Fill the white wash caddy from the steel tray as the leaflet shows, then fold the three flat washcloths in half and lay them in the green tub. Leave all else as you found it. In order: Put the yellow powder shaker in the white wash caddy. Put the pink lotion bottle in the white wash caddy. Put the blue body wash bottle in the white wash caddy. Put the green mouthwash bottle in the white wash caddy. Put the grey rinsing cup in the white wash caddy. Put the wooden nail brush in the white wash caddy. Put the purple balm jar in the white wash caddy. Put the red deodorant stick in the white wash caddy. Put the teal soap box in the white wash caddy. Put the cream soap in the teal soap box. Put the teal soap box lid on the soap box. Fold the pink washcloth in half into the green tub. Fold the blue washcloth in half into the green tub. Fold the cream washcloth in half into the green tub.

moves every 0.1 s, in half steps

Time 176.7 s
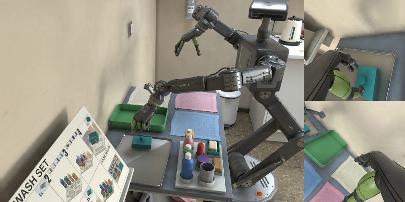C528 R549620606500600500400500495096t515488623i521606624m504606625r487607622l472604602e575582685 L489683517501600501581499558044t515482625i524423625m507424626r490460566l479461559e583617517

L503510500t500494499i499502500m500503499
L503518497t500497500i500503500m500503500
L503522497500498503500t500495499i500502500m500502500
L503526500t500501500i500499500m499500500
L503526500i500501500m499500500
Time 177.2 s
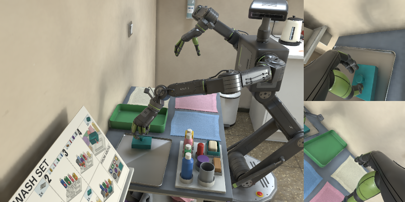C528 R549620607500600500400500495096t515488623i521606624m504606625r487607622l472604602e575582685 L490689516500600501581500559034t515476624i524427625m506428625r490460566l479461559e583620517

L501520501m500499500
L502512504m501500500e495502509
L503504503
hold
hold
